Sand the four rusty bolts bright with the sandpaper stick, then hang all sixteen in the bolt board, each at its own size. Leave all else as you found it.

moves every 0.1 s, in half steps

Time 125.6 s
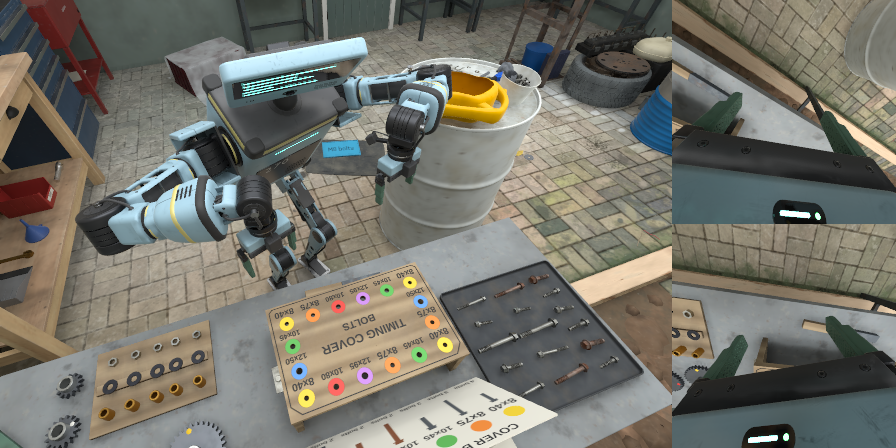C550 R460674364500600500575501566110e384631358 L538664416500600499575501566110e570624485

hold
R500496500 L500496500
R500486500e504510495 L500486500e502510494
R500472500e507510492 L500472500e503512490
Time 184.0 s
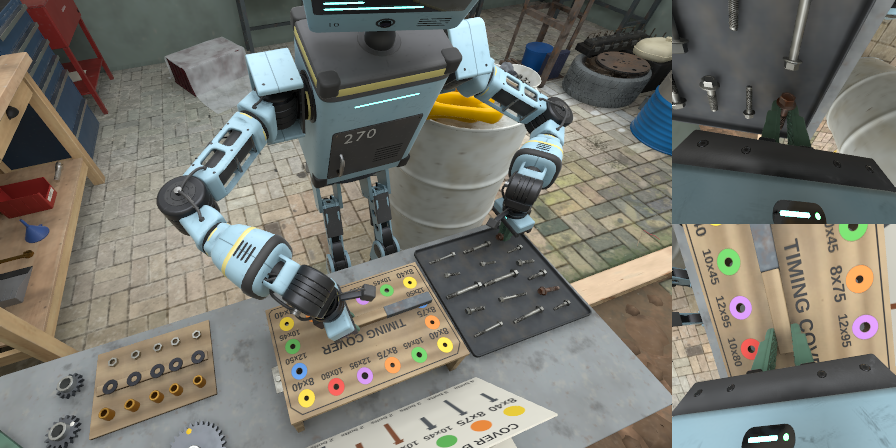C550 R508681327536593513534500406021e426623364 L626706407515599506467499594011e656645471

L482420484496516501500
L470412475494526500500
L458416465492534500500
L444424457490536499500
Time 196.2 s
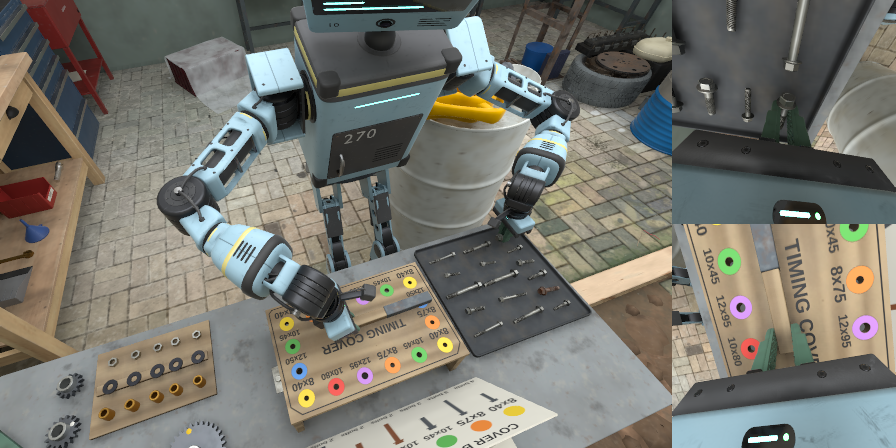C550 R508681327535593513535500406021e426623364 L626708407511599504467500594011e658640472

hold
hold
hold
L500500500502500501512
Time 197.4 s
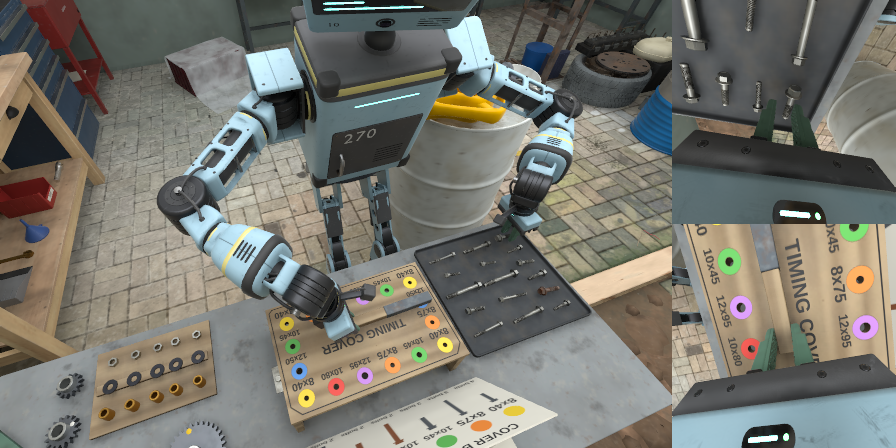C550 R508681327535593513535500406021e426623364 L628699404510599504467500594023e658638470

L522438431499502504500
L529454415498504506508
L534472406498504506500
L535486402498502506500
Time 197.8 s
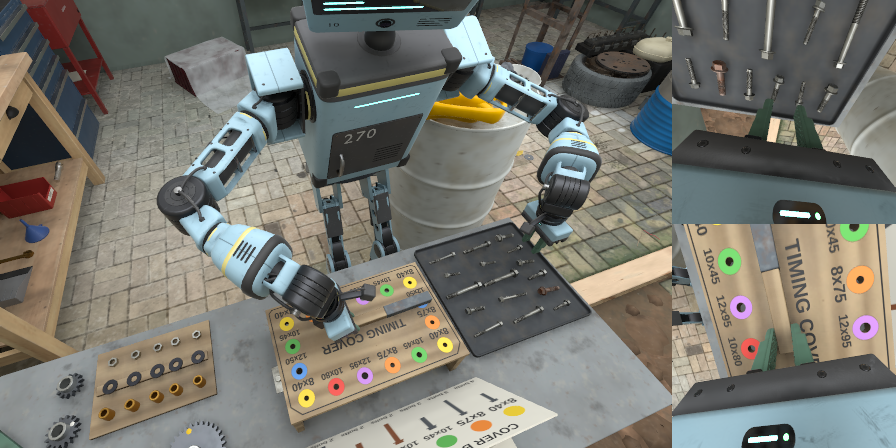C550 R508681327535593513535500406021e426623364 L634690385506600503469499595031e656637459

L533500401496502505500
L532512403496504505500
L528526417496504505500
L523536434496504505500
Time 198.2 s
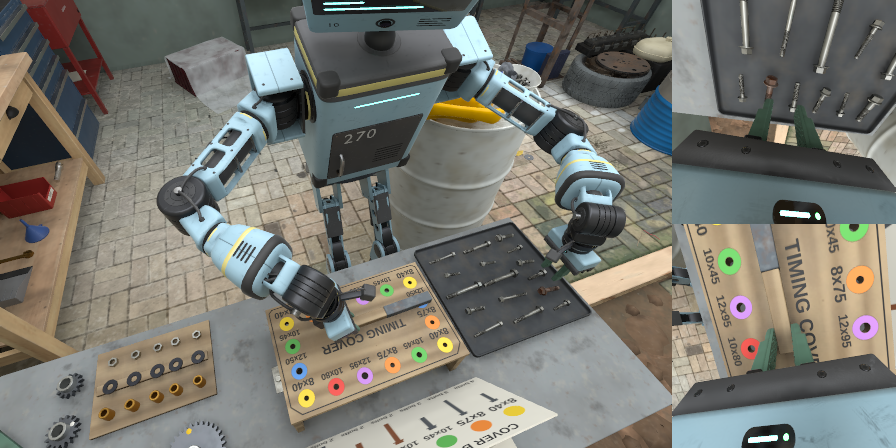C550 R508681327536593513535500406021e426623364 L640693366501600501472499596031e649637444

L516538461
L507528481498502501500
L502516494
L500506500
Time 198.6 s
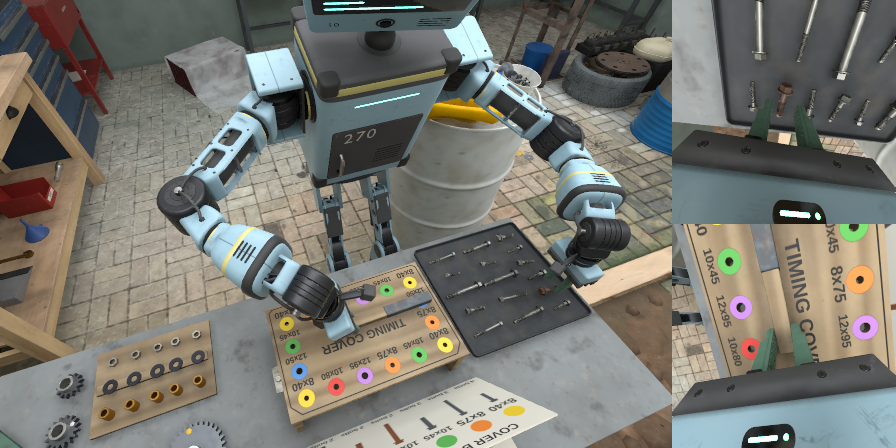C550 R508681327535593513535500406021e426623364 L642698362500600500473500596031e646639439

hold
hold
hold
L500514500
L499526498
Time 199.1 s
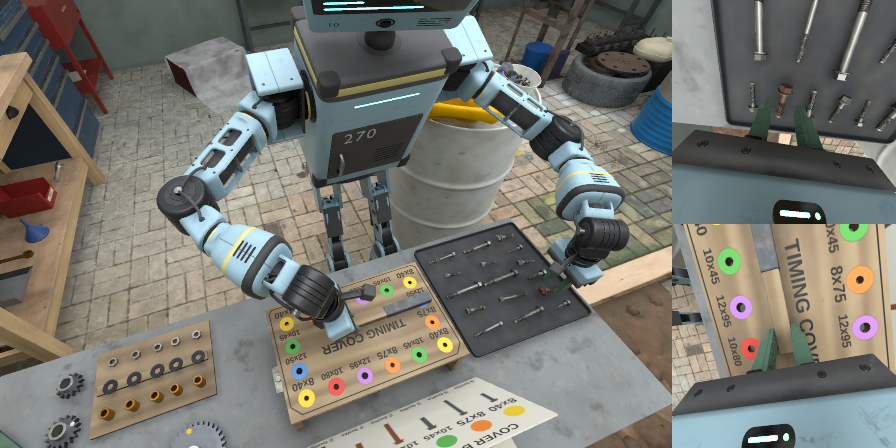C550 R508681327535593513535500406021e426623364 L642699362500600500473500596031e646640439

L498534499
L498532499500502500500
L500528500
L501518498
